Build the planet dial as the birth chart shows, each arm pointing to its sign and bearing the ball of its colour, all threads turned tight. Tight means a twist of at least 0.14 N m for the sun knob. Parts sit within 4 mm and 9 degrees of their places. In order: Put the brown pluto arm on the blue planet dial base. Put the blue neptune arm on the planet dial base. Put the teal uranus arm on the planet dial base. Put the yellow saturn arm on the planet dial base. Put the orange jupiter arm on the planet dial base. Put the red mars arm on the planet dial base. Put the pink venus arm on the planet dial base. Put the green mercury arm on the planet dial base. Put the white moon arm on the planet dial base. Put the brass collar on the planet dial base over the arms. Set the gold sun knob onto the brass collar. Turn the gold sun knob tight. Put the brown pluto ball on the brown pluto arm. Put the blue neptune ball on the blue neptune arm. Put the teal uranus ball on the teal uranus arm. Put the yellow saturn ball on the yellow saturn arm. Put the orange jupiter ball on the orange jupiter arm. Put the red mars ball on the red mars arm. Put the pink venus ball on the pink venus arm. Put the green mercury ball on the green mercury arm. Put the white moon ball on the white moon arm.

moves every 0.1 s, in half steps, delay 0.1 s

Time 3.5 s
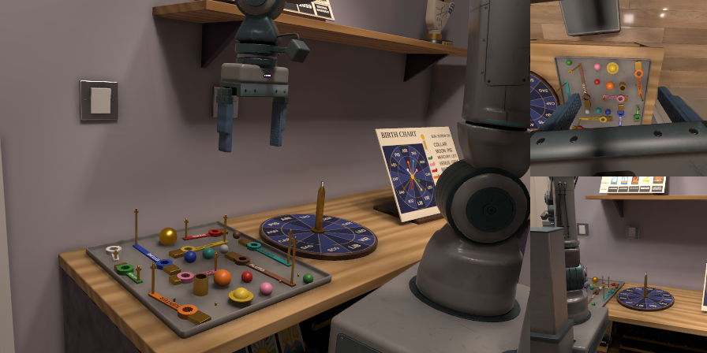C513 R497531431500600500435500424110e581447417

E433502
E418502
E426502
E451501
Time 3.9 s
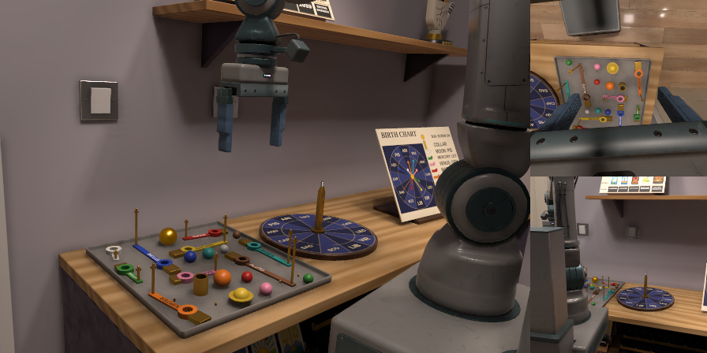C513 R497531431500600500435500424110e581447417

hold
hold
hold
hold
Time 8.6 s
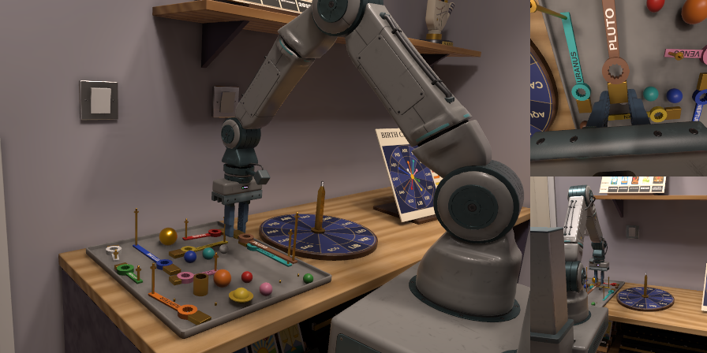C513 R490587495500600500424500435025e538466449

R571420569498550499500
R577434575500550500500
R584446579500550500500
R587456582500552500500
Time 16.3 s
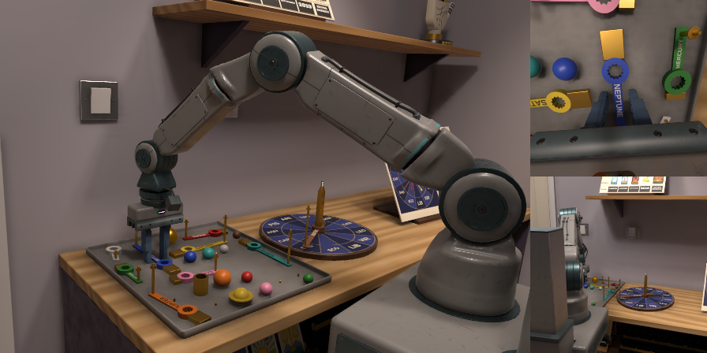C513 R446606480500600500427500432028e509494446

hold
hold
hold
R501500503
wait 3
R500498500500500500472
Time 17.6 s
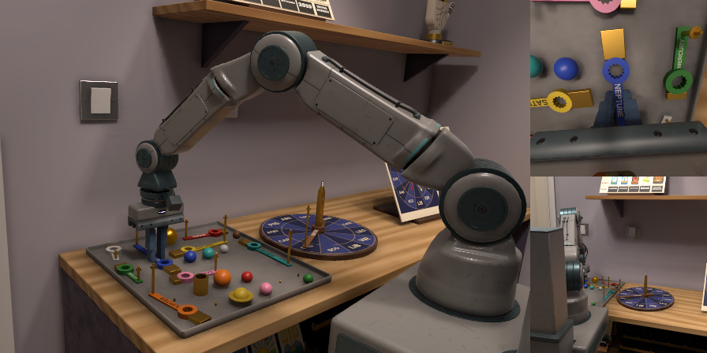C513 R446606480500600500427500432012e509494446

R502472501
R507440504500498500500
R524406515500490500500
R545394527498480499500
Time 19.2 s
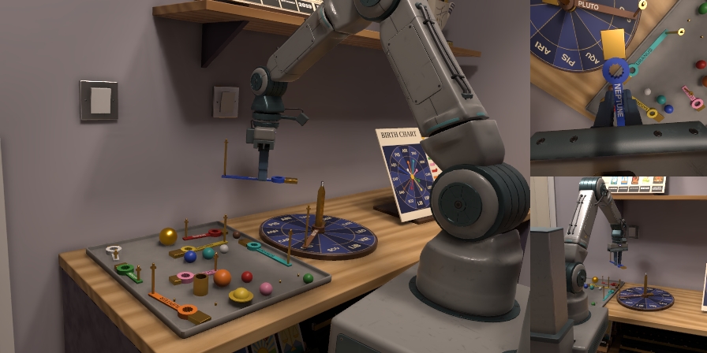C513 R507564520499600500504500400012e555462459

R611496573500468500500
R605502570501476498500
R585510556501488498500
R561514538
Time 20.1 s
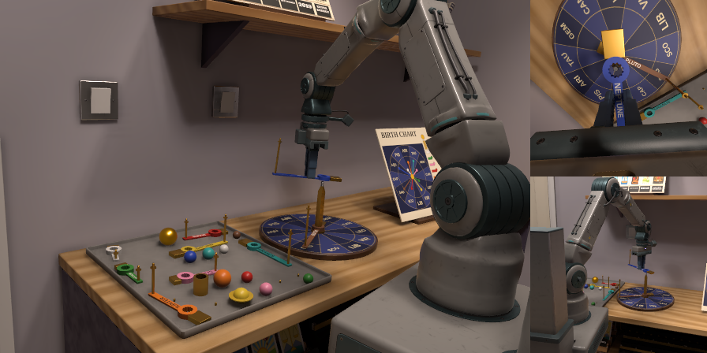C513 R532565537500600500521500402012e565464467

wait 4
R498514499
R496528500500498500500
R497538501
R499540502
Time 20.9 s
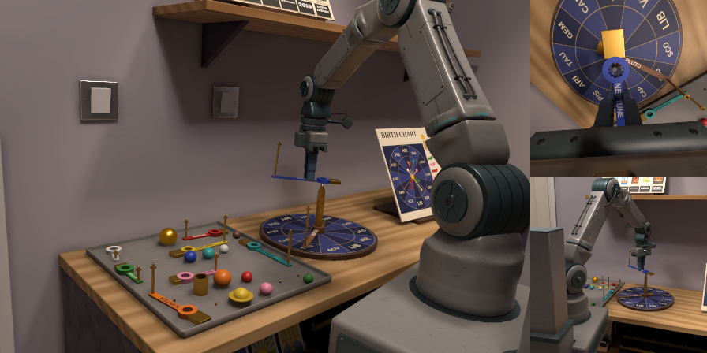C513 R532569537500600500522500402012e564465469

R500546500
R500556500
R498570499
R498578499
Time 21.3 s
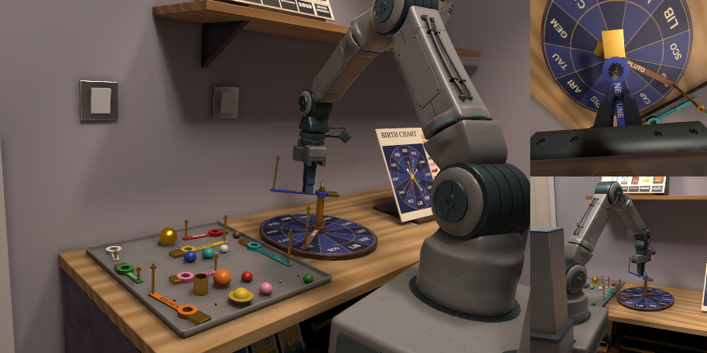C513 R532580537500600500522500402012e562469473

R498578499
R498572499500500500500
R498556499
R498538499
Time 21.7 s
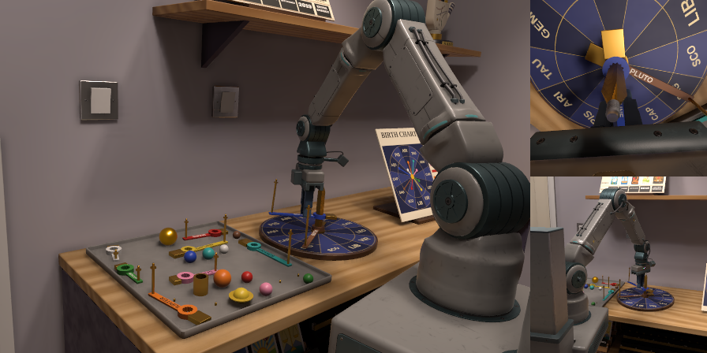C513 R532595537500600500522500402012e559476480

R498518499
hold
hold
R498502499499500502514
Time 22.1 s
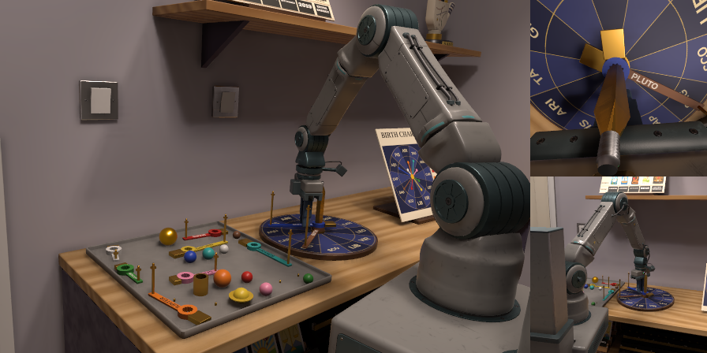C513 R532599537500600500522500402012e559477481

hold
hold
hold
R502498501
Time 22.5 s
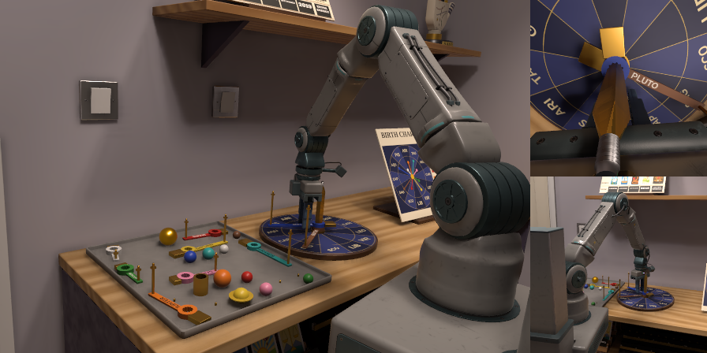C513 R531599537500600500522500402026e559477481

hold
hold
hold
R496470495500492500500e498484483
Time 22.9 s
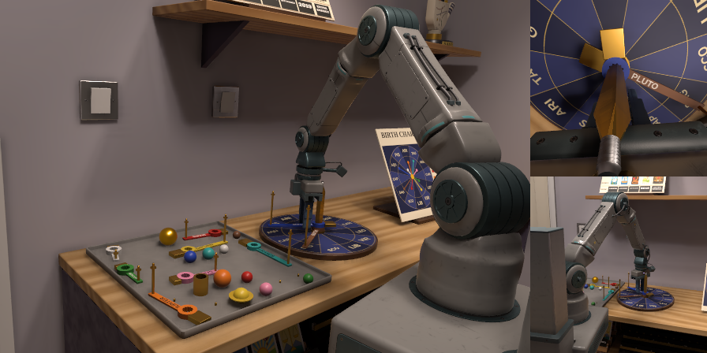C513 R532599537500600500522500402026e559477481

R491444488500478500500
R478434470500444500500
R469446453500412500500
R461460442500394500500
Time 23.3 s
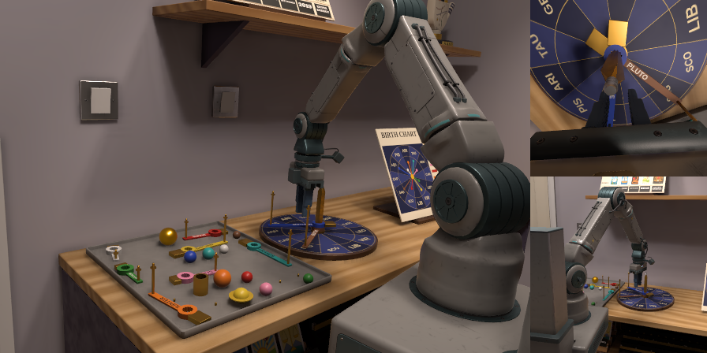C513 R528588531499600500556500417026e562470474

R455472436501392498500
R453486435501392498500
R453494435498392499500
R456502435498392499500
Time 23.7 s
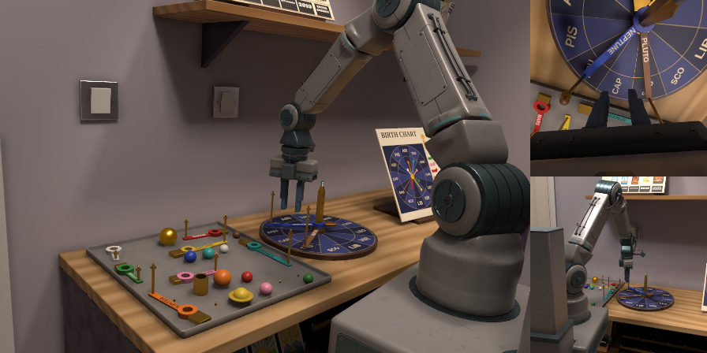C513 R518584518500600500598500480026e564466470

R456508435499392502500
R455522436499392502500
R458532440500398500500
R464546453498428499500
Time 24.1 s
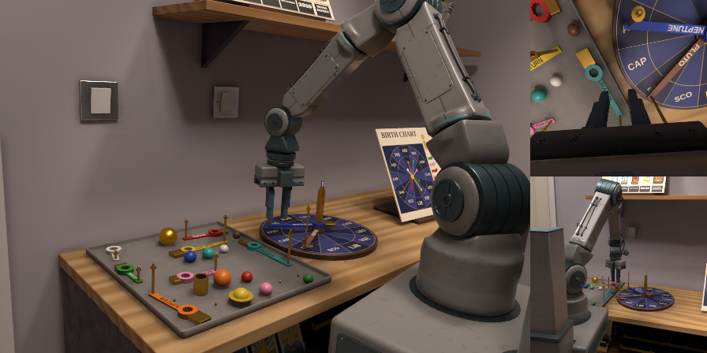C513 R509587505500600500585500553026e564467471

R475550466498460499500
R488536484500484500500
hold
hold
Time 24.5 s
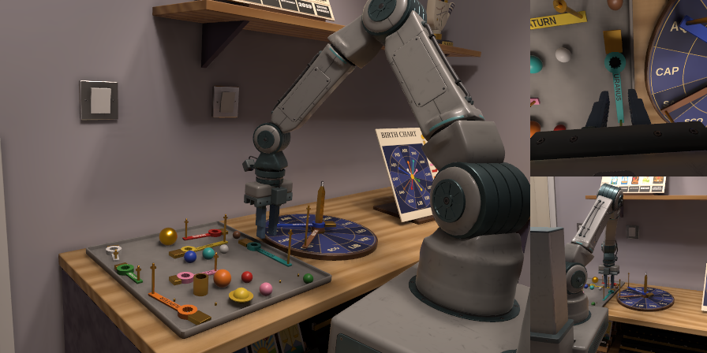C513 R506594500500600500573500568026e560470474

hold
R497526501499502502495
R496550500
R496558500500500500500
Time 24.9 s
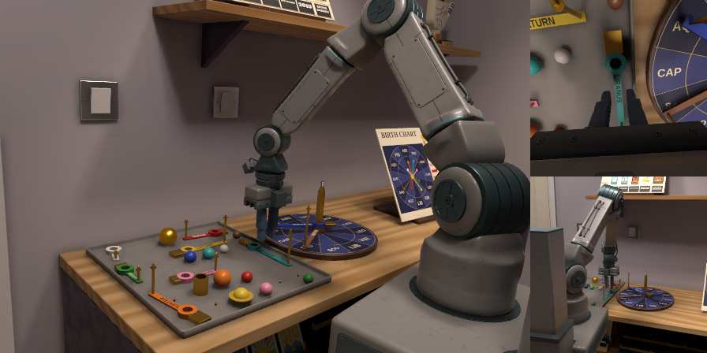C513 R506599500500600500574501567021e558473476

R497544501
R500524500
R502510501
hold
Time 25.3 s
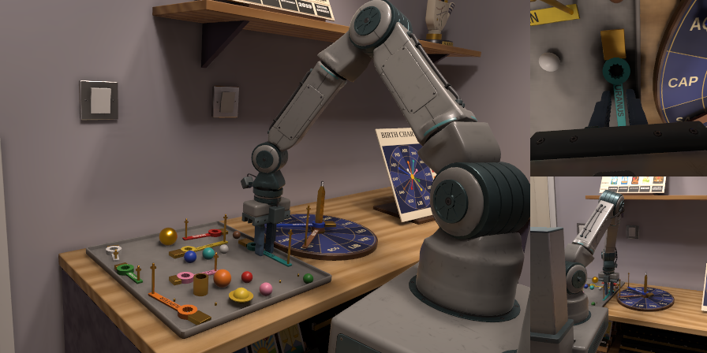C513 R505606500500600500574500567021e555476479

hold
R500500500500500500479
hold
hold
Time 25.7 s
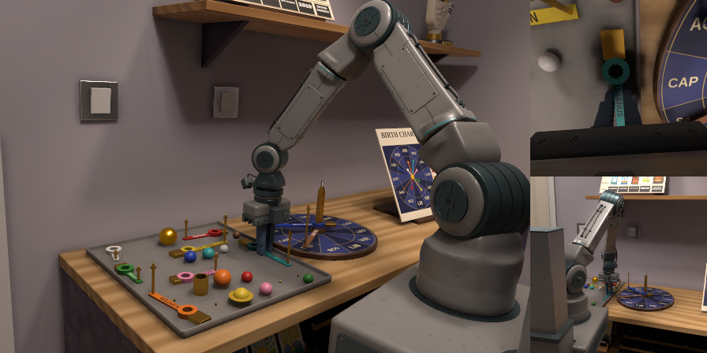C513 R505606500500600500574500568012e555476479

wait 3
R500472500
R502440501500506500500
R503412506500532500500
R509402512500560500500
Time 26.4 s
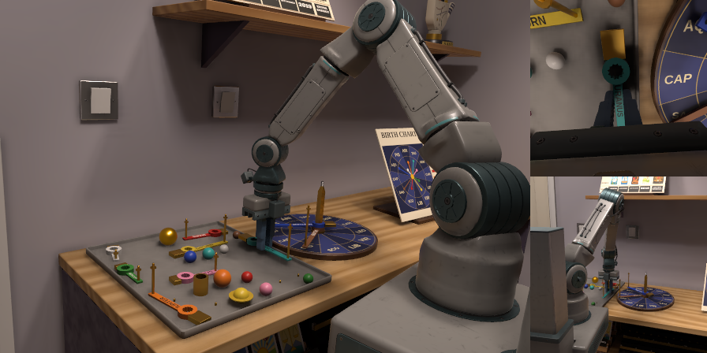C513 R506598500500600500576500565012e559471474

R513412518500584500500
R516430520500598500500
R518446526500602500500e498474458
R519452531500604500500
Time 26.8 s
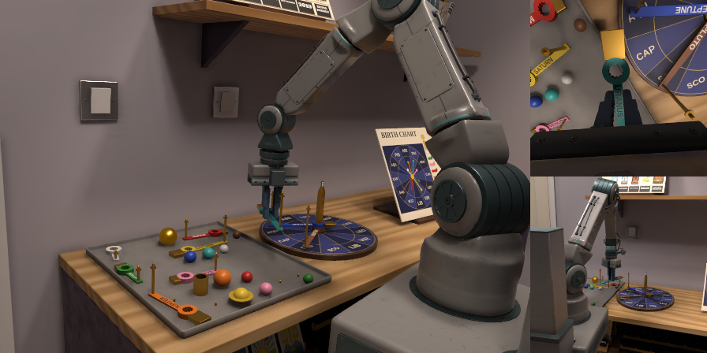C513 R508581504500600500600500509012e562463464

R525456534500604500500
R527462538500604500500
R530464542500604500500
R531468542501604498500
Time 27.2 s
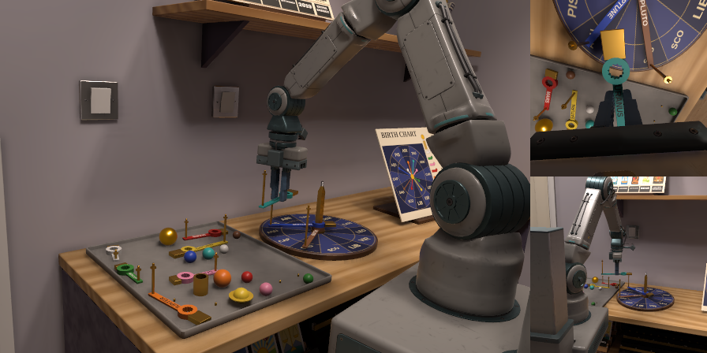C513 R513573512499600500579500439012e562460460

R532472545501604498500
R531476547500604500500
R531478547500604500500
R533482548500602500500
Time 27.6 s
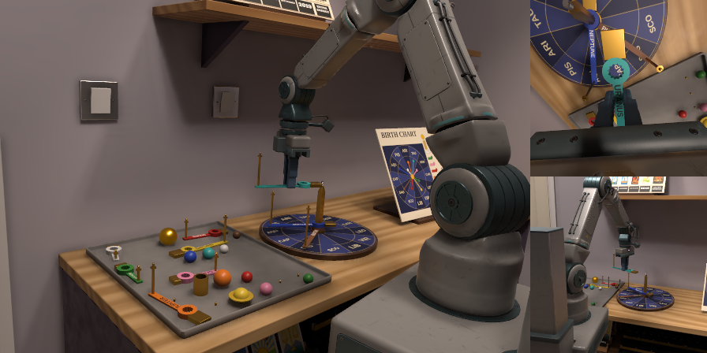C513 R520567521500600500516500401012e562460459

R534486546501602498500
R535488549501604498500
R535488549500604500500
R537492553500604500500
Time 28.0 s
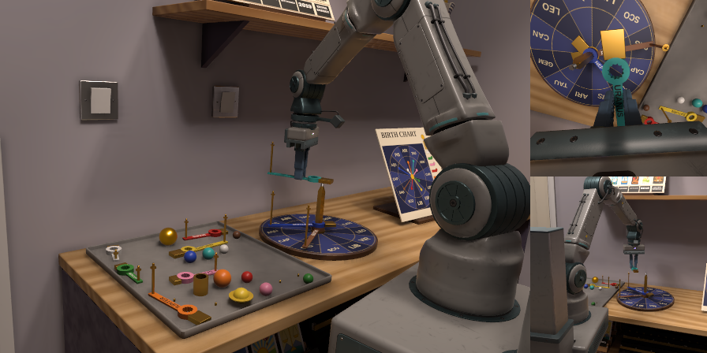C513 R527564531500600500445500416012e559462461

R543496558498602499500
R547500565500594500500
R544508561500564500500
R536514550500532500500
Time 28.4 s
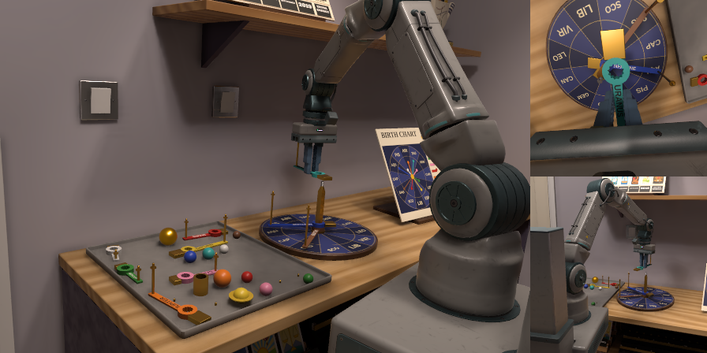C513 R536564544500600500404500471012e557467468

R520512529
R506504510500502500500
hold
hold
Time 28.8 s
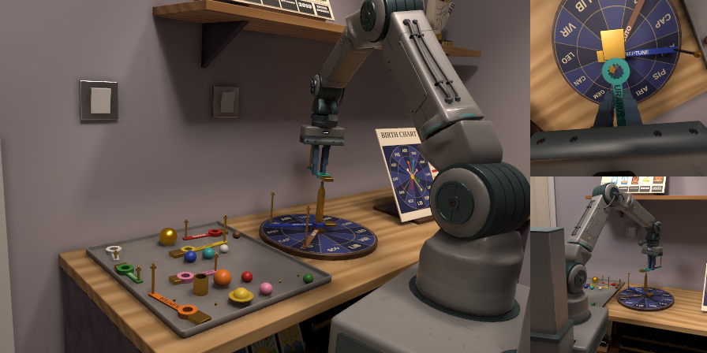C513 R539565549500600500402500478012e558469471

R501516498
R502532496500502500500
R502544496
R501548498
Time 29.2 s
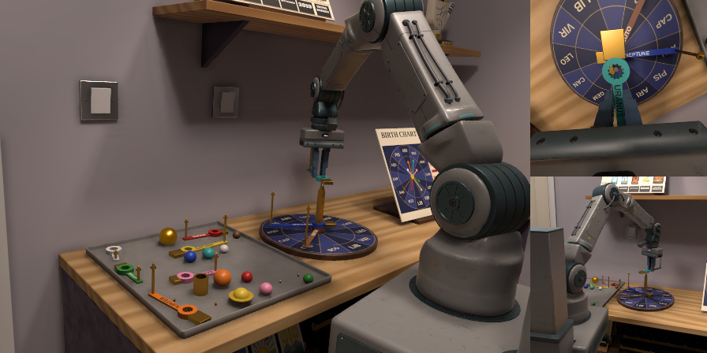C513 R539569549500600500402500479012e557470472

R502560501
R500574500
R500588500
R500588500
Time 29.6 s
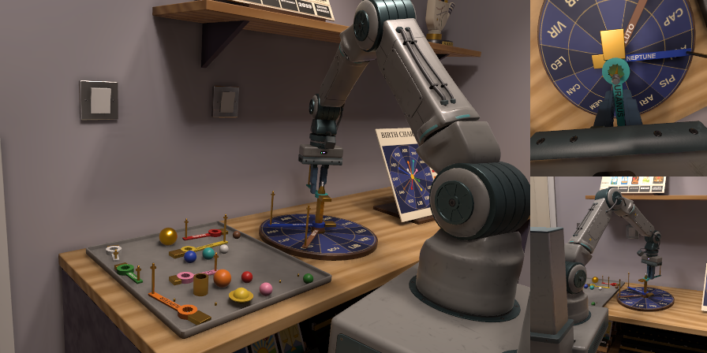C513 R539583548500600500402500479012e555476478

R500572500
R500548500
R500522500
hold
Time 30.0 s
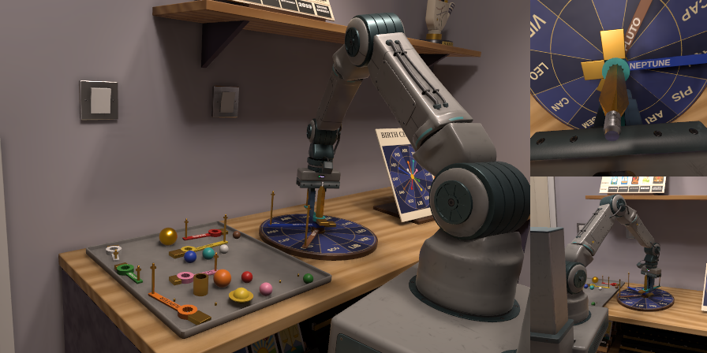C513 R540597548500600500402500479012e553481482

hold
R500502500500500500522
hold
hold
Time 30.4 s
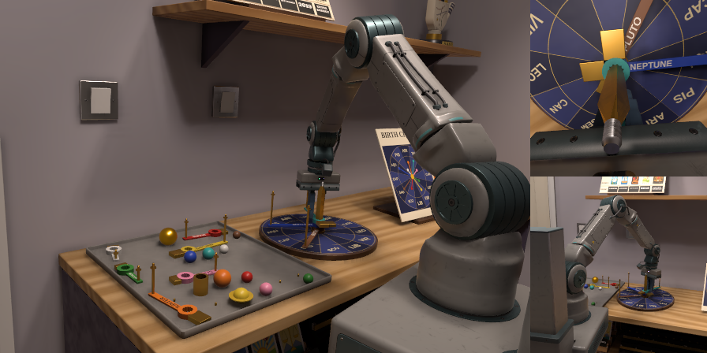C513 R540597549500600500402500479034e553481482

hold
hold
hold
R496472498500498500500
R492440493500494500500
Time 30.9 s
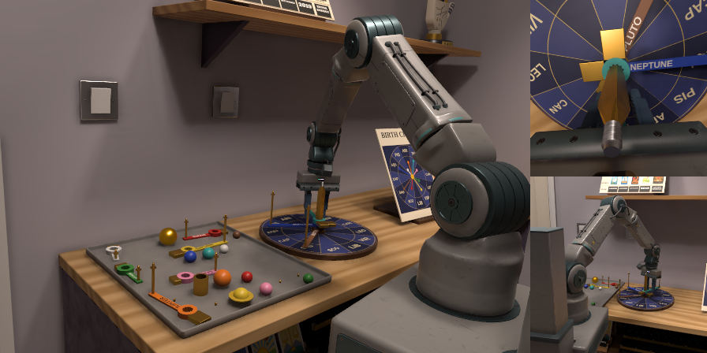C513 R539596548500600500402500479034e553480481

R477408483500482500500
R458396468500466500500
R437402454500448500500
R420416442500434500500
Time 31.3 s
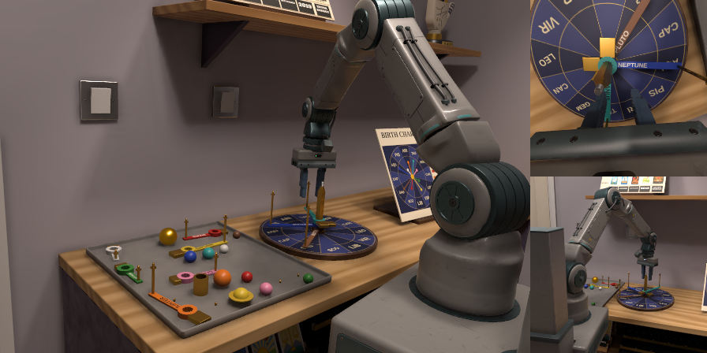C513 R531576543500600500410500457034e555470471

R408434435500428500500
R402448430500426500500
R397464425500424500500
R394476423498424499500
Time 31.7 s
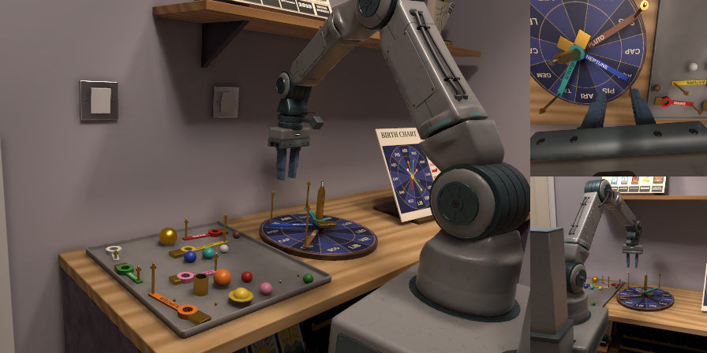C513 R512564528500600500444500417034e554464462

R393488425500424500500
R393496425500424500500
R393506425500424500500
R393516425500426500500
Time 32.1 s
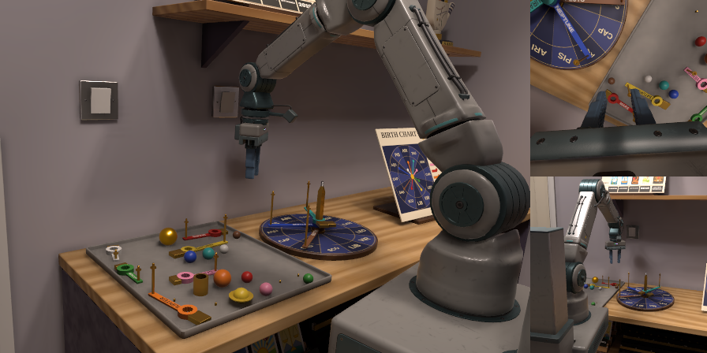C513 R489563512500600500495500400034e548465458

R395528426500426500500
R397538427500426500500
R401552431499426502500
R410568436499430502500
